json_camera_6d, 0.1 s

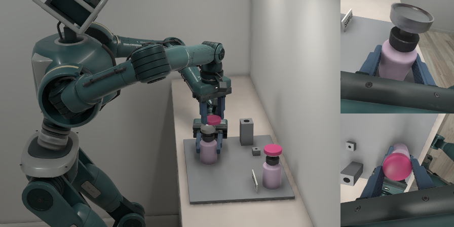R 129 12 1732, 5 91 42, -86 25 -44, 51. L 120 112 1792, -12 65 -75, -99 -2 14, 53. Base. Camera 928, -4 -90 -43
{"right": {"position": [0.129, 0.012, 1.732], "rotation": [0.509, 0.342, -0.790, -0.859, 0.253, -0.444], "gripper": 0.051}, "left": {"position": [0.120, 0.112, 1.792], "rotation": [-0.074, -0.760, -0.645, -0.990, -0.021, 0.139], "gripper": 0.053}, "base": [0.000, 0.000, 0.000]}

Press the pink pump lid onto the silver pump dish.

{"right": {"position": [0.116, 0.015, 1.750], "rotation": [0.509, 0.347, -0.788, -0.860, 0.251, -0.445], "gripper": 0.041}, "left": {"position": [0.120, 0.112, 1.792], "rotation": [-0.073, -0.760, -0.646, -0.990, -0.022, 0.138], "gripper": 0.044}, "base": [0.000, 0.000, 0.000]}
